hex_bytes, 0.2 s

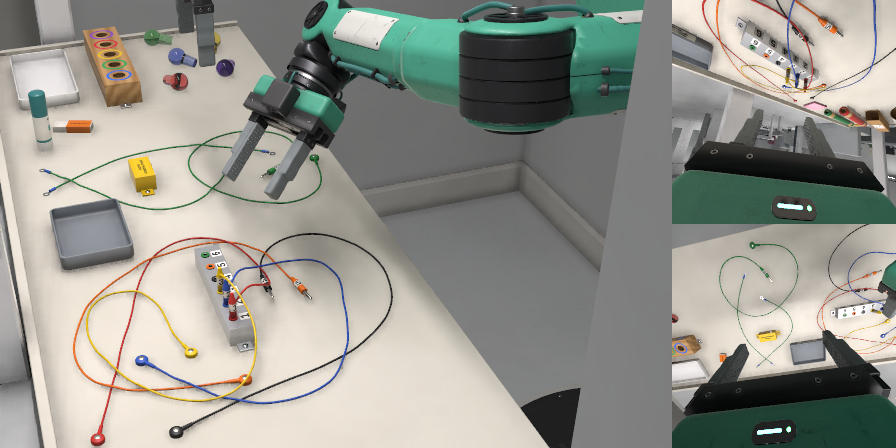R -187 532 1298, 0 100 0, 34 0 -94, 110. L -99 617 1076, -50 64 -59, 76 -1 -65, 60. Camera 1634, 0 54 84, 100 0 0

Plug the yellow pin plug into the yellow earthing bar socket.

done
